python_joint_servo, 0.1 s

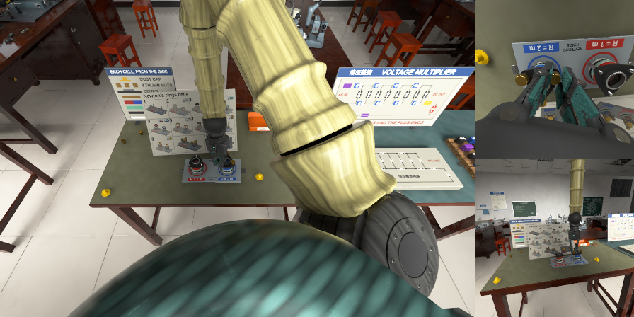R joints 123 7 -7 119 23 -4 25, 582 -317 85, -1 0 -100, 85 53 -1, 17. Torso joints 808. Base. Head -38 54. Camera 108 -46 833, 47 -36 -81, -62 -79 0
arm.servo_j([2.149, 0.124, -0.120, 2.084, 0.409, -0.075, 0.432])
arm.gripper.move(0.017)
torso.move(0.808)
base.move(0.000, 0.000, 0.000)
head.move(-0.663, 0.937)

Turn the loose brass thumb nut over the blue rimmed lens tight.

arm.servo_j([2.147, 0.113, -0.130, 2.085, 0.644, -0.082, 0.676])
arm.gripper.move(0.000)
